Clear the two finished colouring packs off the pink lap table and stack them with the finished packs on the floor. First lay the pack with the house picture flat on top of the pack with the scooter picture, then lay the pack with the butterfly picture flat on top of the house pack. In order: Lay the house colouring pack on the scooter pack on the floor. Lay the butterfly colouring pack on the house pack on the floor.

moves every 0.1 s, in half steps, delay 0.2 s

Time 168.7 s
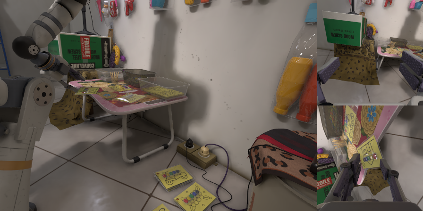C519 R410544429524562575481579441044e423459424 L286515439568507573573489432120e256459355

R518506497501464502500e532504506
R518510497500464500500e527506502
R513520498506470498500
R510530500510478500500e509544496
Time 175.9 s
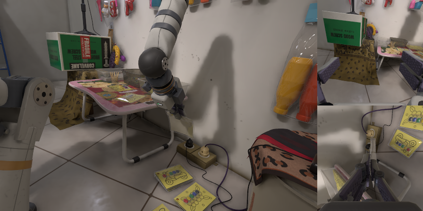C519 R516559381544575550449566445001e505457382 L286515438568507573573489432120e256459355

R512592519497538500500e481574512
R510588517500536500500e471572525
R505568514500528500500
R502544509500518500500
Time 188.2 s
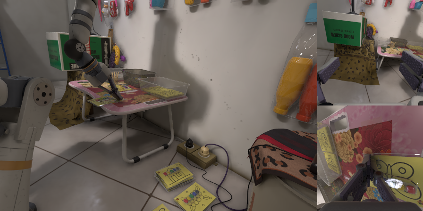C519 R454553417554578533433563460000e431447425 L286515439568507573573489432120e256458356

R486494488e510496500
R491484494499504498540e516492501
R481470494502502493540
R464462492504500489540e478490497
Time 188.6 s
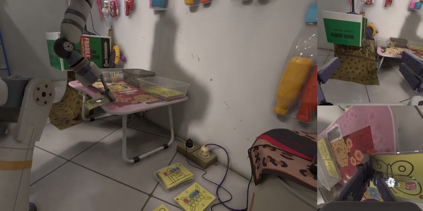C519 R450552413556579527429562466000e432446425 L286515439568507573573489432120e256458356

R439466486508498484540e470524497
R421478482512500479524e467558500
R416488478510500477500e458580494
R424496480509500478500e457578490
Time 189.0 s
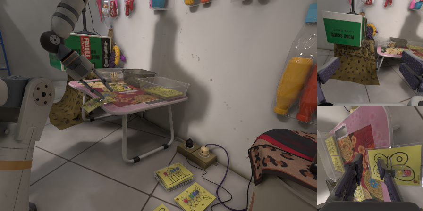C519 R440545411563572530435569469044e426450425 L286515439568507573573489432120e256458356

R446500485506500485500e466556488
R468502491
R486502495
hold
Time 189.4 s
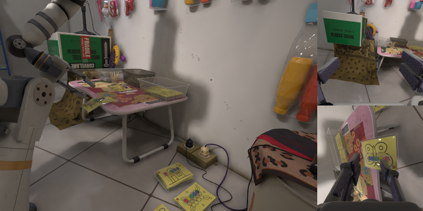C519 R427544407571562533444579473044e419462423 L286515439568507573573489432120e256458356

hold
hold
hold
hold
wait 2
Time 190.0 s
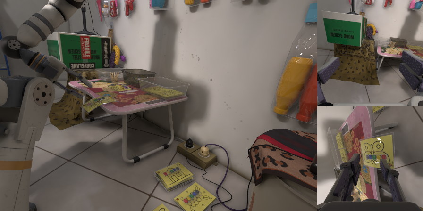C519 R426544407571562533444579473044e419462423 L286515439568507573573489432120e256458356

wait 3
R492502496502500499500
R483506490
R474518485502500496500e482538489
R474528485504500492500e482558483
R487536492507498490500e480558480
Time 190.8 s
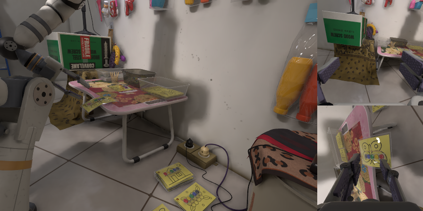C519 R422546405572560534446580474044e416466421 L286515439568507573573489432120e256458356

R506536501507498490500
R522528509504500492500
R531518514502500496500
R532510516
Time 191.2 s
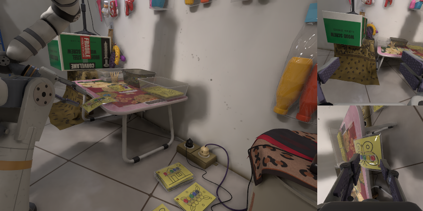C519 R423553405577553537452585477044e413475418 L286515439568507573573489432120e256458356

R527506512500500500460
R516502508500500500460
R506500505498500501460
R501500502
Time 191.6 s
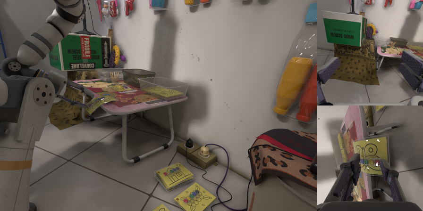C519 R428554408577552537453585478044e417475419 L286515439568507573573489432120e256458356

R500500500500500500460
hold
hold
hold
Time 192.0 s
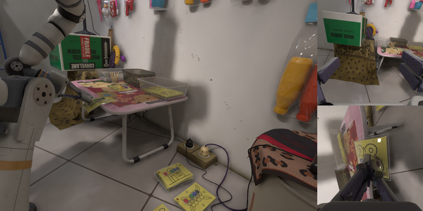C519 R428554408577553537453585477000e417475419 L286515439568507573573489432120e256458356

hold
hold
hold
hold
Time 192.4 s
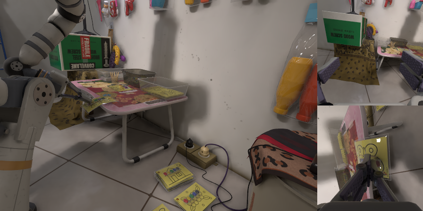C519 R428554408577553537453585477000e417475419 L286515439568507573573489432120e256458356

R496498498500500503500
R490496497498502504540
R482496493496504505540
R478498491498502507540
R482500493499502506540
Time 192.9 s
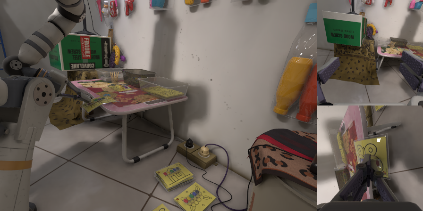C519 R427554407576554536451584477000e417474420 L286515439568507573573489432120e256458356

R489502496500500503540
R496502498498500501540
R499500498500500500540
R500500500
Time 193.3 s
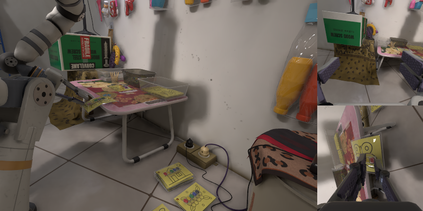C519 R424554406574557534448582476044e416474419 L286515439568507573573489432120e256458356

hold
hold
R500506500
R503512500
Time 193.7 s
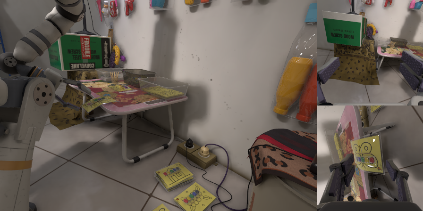C519 R424554406575557534448582477070e416474419 L286515439568507573573489432120e256458356

R504518502
R508520504498500501500
R516518508
R526510511
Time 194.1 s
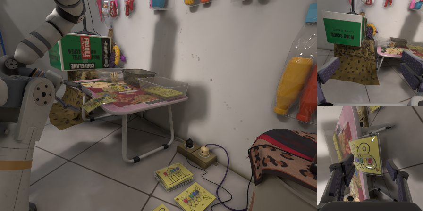C519 R424557406575557534448582477070e417476419 L286515439568507573573489432120e256458356

R527500512500500500500
R523492510500500497460
R515484506502500496460
R507480502502500496460
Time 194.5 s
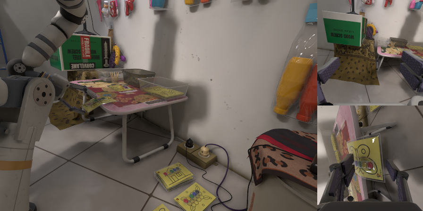C519 R429558409575557534448582476070e420475420 L286515438568507573573489432120e256458356

R501484502502500496500
R498490501
R500496500502500499460
R500498500500500500462
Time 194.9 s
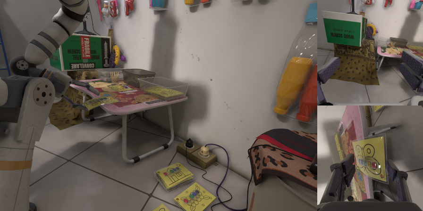C519 R431555409576555535450584477050e420474421 L286515439568507573573489432120e256458356

hold
hold
hold
hold
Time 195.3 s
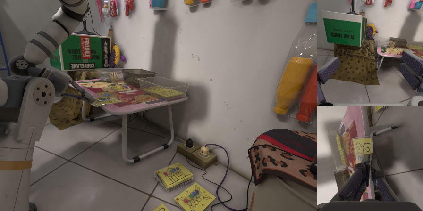C519 R430554409576555535450584477001e420473421 L286515439568507573573489432120e256458356

hold
hold
hold
hold
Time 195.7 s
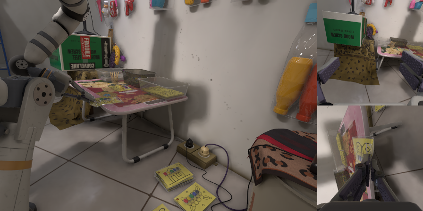C519 R430554409576555535450584477001e420473421 L286515439568507573573489432120e256458356

hold
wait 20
R503488500
R507472502498500501500
R511450504498502504500
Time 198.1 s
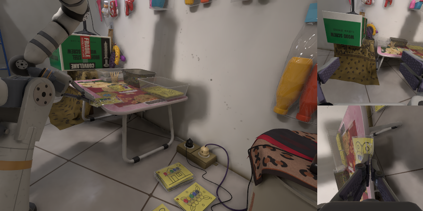C519 R430554409576555535450584477001e420473421 L286515439568507573573489432120e256458356

R515432506498502504500
R517420510498502504500
R520416510498500504500
R519422508498500504500e532418506
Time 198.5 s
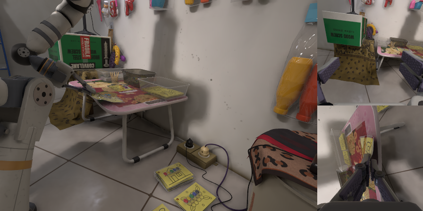C519 R433543410574558534447581476001e427460425 L286515439568507573573489432120e256458356

R515436506497500502500e513420498
R509460506498502501500e501442494
R505480504
hold
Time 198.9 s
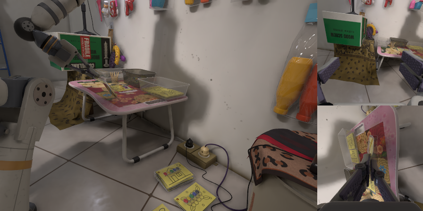C519 R436528412572562533444579474001e431444425 L286515439568507573573489432120e256458356

hold
R500500500
hold
hold
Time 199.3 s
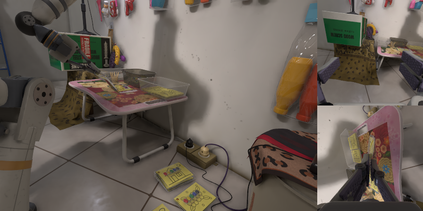C519 R437526412572562532444579475001e431443425 L286515439568507573573489432120e256458356

hold
hold
hold
hold
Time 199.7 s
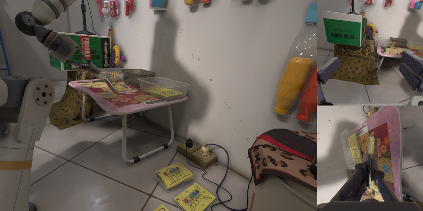C519 R437526412572562532444579475001e431443425 L286515439568507573573489432120e256458356

hold
R510498500500506500500
R522494499500512500500
R542490499500522497500
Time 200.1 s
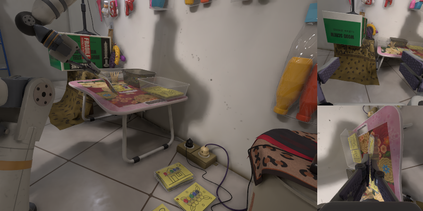C519 R437526412572562531443579475001e432443425 L286515439568507573573489432120e256458356

R560488497500530497500
R574484494500536497500
R581482491500538497500
R588484486502540496500
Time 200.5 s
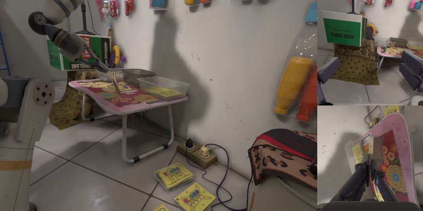C519 R449524411578561516441579487001e444439424 L286515439568507573573489432120e256458356

R597486482501540494500
R602494476501536494500
R601504468499532496500
R601520464500524497500
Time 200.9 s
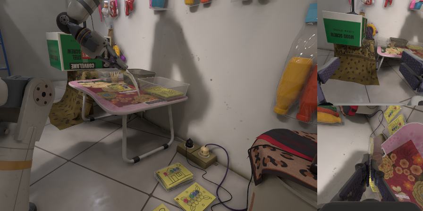C519 R469521407581559494441581504001e463434419 L286515439568507573573489432120e256458356

R593536464501514502500
R587554466502502506500
R581568468503490510500
R574576469504480515500
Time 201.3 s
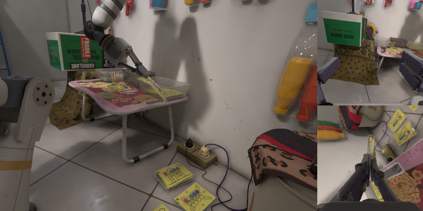C519 R489528400579560484441580511001e479436411 L286515439568507573573489432120e256458356

R567580466503472518500
R562582466502466519500
R559582465500462517500
R553582467499460516500
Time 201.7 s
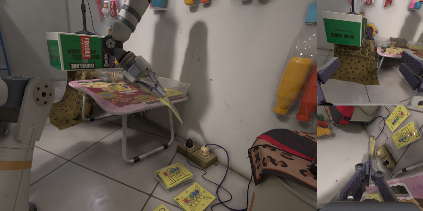C519 R504545393573568499432573501001e490445404 L286515439568507573573489432120e256458356

R550586467498460511500
R547590472499460508500
R542596479498458507500
R530594490500462503500
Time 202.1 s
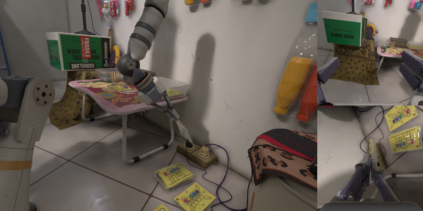C519 R515563387565574517429568481001e496459397 L286515439568507573573489432120e256458356

R517588500501468502500
R511566504501476502500
R504540505498486501500
R498518504500494500500
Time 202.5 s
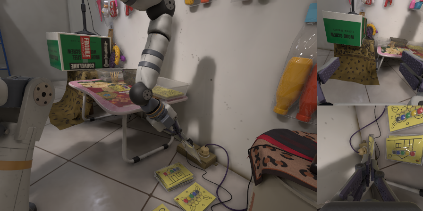C519 R520581386559574532435567465001e495476393 L286515439568507573573489432120e256458356

hold
hold
hold
R500500500
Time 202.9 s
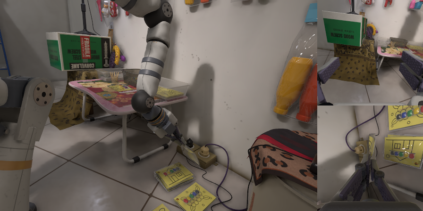C519 R520583386559574533436567464001e494478393 L286515439568507573573489432120e256458356

hold
hold
hold
hold
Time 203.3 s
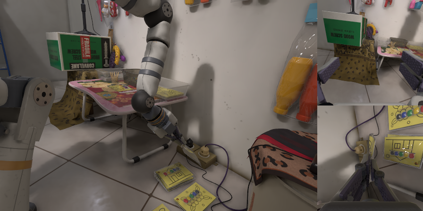C519 R520583386559574533436567464001e494478393 L286515439568507573573489432120e256458356

hold
hold
hold
hold
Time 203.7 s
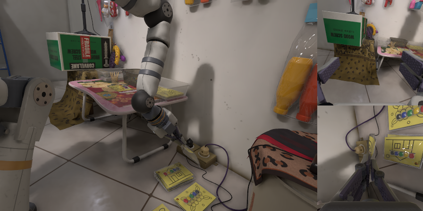C519 R520583386559574533436567464001e494478393 L286515439568507573573489432120e256458356

hold
hold
hold
hold
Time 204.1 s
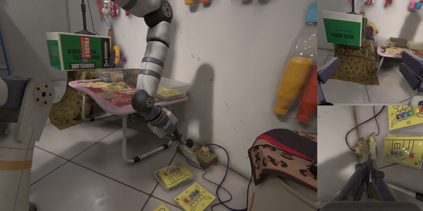C519 R520583386559574533436567464001e494478393 L286515439568507573573489432120e256458356

hold
hold
hold
hold
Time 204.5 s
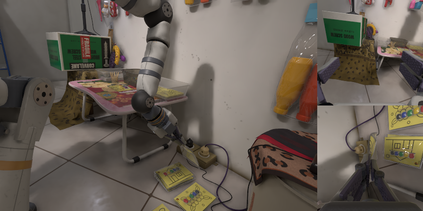C519 R520583386559574533436567464001e494478393 L286515439568507573573489432120e256458356

hold
hold
hold
hold
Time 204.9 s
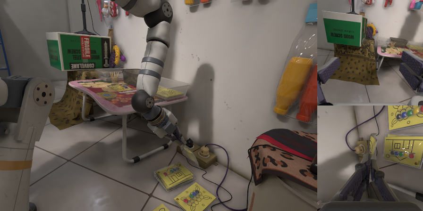C519 R520583386559574533436567464001e494478393 L286515439568507573573489432120e256458356

hold
hold
hold
hold
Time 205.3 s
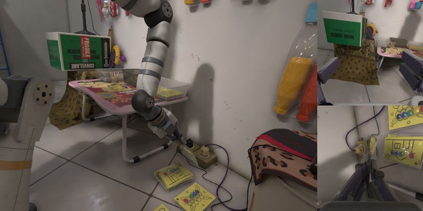C519 R520583386559574533436567464001e494478393 L286515439568507573573489432120e256458356

hold
R500508500500500497500
R498516501502500493500
R493528498506500491500
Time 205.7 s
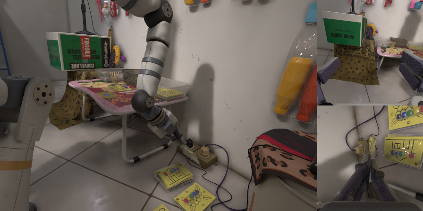C519 R520584386559574533436568464001e494479393 L286515439568507573573489432120e256458356

R487534492509500488500
R476536485506500491500
R470532483502500493500
R467532483
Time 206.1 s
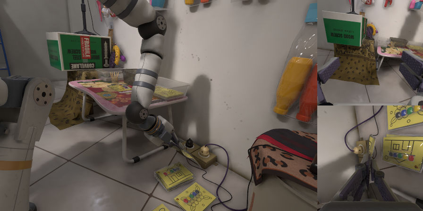C519 R518590385564567537441574467001e488490391 L286515439568507573573489432120e256458356

R470534483
R472536483502500499500
R475540487
R479542488
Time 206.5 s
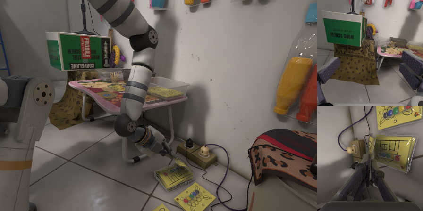C519 R511597381566566537443575468001e483499389 L286515439568507573573489432120e256458356

R483544490500500500500
R487542492
R491536494500500500510
R495524496500500500509
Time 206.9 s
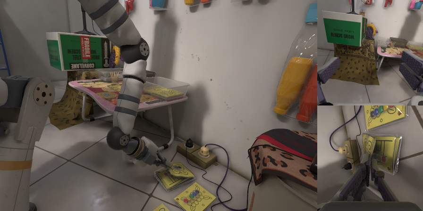C519 R508607379566565538443576468001e476508384 L286515439568507573573489432120e256458356

R496514498
hold
hold
hold
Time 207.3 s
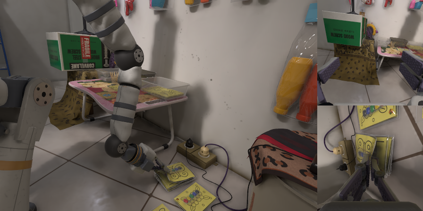C519 R507610379566565538444576468014e474510382 L286515439568507573573489432120e256458356

hold
hold
hold
hold
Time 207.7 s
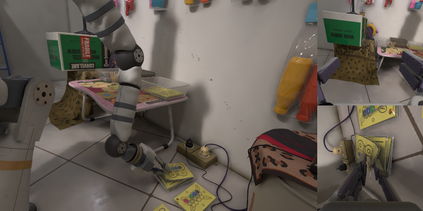C519 R507610379566565538443576468015e474510382 L286515439568507573573489432120e256458356

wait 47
R494500495
R483500490
R470496483
R460490477500500500540
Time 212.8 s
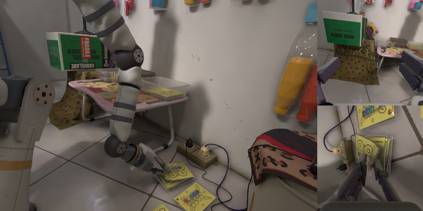C519 R505610378566565538443576468015e473511382 L286515439568507573573489432120e256458356

R460466477497500502540
R462442479494500509540
R468416481492500513540e539442548
R474404485491500514532
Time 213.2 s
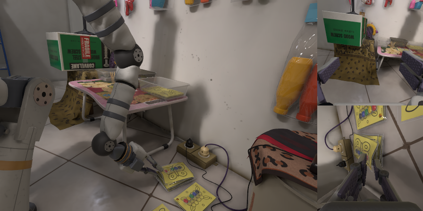C519 R497603373564568536441573466028e475507385 L286515439568507573573489432120e256458356

R478404487491500514500
R480416487492500513500
R486442491494500509500
R494468495498500504500
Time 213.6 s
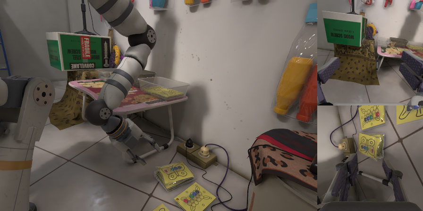C519 R491584370556577531433564462060e485493393 L286515439568507573573489432120e256458356

R499488498
R500496500500500500500
hold
hold
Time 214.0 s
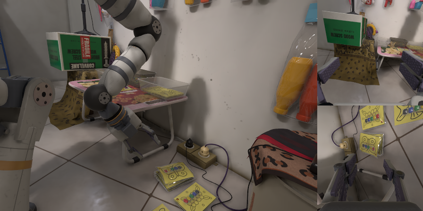C519 R490580369554579530432562461060e486489394 L286515439568507573573489432120e256458356

hold
hold
hold
hold
